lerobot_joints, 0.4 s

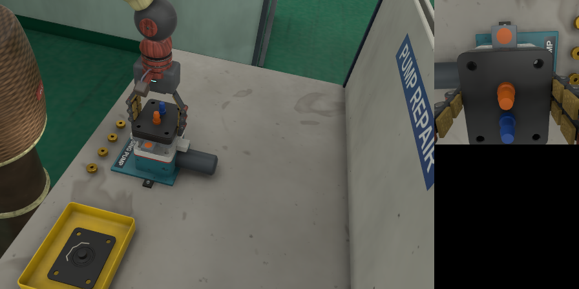R joints 22 21 38 92 0 28 -91, 525 -193 137, 0 0 -100, -93 36 0, 99. Torso joints 365. Camera 524 -852 737, 16 69 -71, 99 -13 10
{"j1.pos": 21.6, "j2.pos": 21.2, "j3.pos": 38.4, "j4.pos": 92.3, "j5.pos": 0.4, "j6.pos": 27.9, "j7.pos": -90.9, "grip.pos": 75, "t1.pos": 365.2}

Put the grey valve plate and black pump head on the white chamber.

{"j1.pos": 21.7, "j2.pos": 23.7, "j3.pos": 39.4, "j4.pos": 91.0, "j5.pos": 0.4, "j6.pos": 25.7, "j7.pos": -90.9, "grip.pos": 65, "t1.pos": 365.3}
